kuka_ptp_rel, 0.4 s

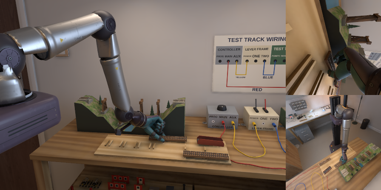R joints 13 78 -2 89 19 -44 -62, 610 -219 22, 16 -70 -69, 98 22 1, 19, tips 15 22 124, 15 69 125, 6 43 74, -10 40 65, -21 39 59. Torso joints 832. Base. Camera -330 -554 506, 88 40 -27, 40 -91 -3

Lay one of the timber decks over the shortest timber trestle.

PTP_REL {A1 -0.11, A2 -2.89, A3 -0.18, A4 2.36, A5 0.02, A6 0.56, A7 -0.04}
GRIP(3.3)
SET_thumb({thumb_x 0.0, thumb_y 2.9, thumb_z -0.3})
SET_index({index_x 0.0, index_y -2.2, index_z -0.5})
SET_middle({middle_x 0.1, middle_y 0.1, middle_z -2.7})
SET_ring({ring_x 0.0, ring_y 0.0, ring_z -2.7})
SET_little({little_x 0.8, little_y 0.0, little_z -2.2})
